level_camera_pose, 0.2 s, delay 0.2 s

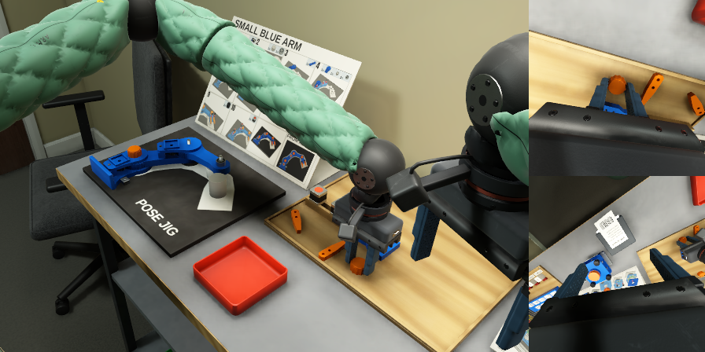R 196 364 325, 0 100 0, -42 0 91, 110. L 177 636 628, 0 100 0, -68 0 73, 31. Base. Camera 663, 0 58 81, 100 -1 0
R549591331500600500458500591110 L544659407500600500432500573031 B500500500

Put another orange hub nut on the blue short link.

L542652409500600500428500570000
